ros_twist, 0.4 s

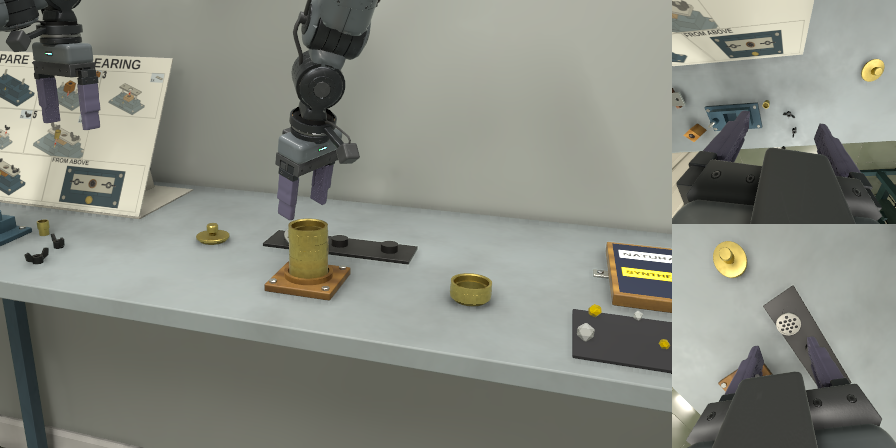R 458 -162 88, 14 24 -96, 98 -14 11, 64. L 324 221 202, 0 0 -100, 0 -100 0, 94. Base. Camera -388 -778 415, 79 52 -33, 55 -84 1

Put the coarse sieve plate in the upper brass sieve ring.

right_twist: {linear: {x: 0.032, y: 0.030, z: -0.085}, angular: {x: 0.25, y: -0.16, z: 0.13}}
right_gripper: {position: 0.064}
left_twist: {linear: {x: 0.000, y: 0.000, z: 0.000}, angular: {x: 0.00, y: 0.00, z: 0.00}}
left_gripper: {position: 0.094}
cmd_vel: {linear: {x: 0.000, y: 0.000}, angular: {z: 0.000}}
